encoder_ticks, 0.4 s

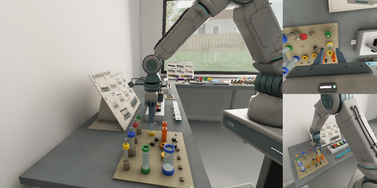R joints 1 32 -13 106 10 43 1, 543 -92 88, -1 0 -100, -34 -94 0, 39. Torso joints 491. Camera 679 421 338, -17 -95 -26, -98 18 -1
2058,2413,1904,3258,2160,2538,2059,39,491

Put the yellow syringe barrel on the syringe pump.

2057,2409,1903,3257,2158,2543,2060,0,491
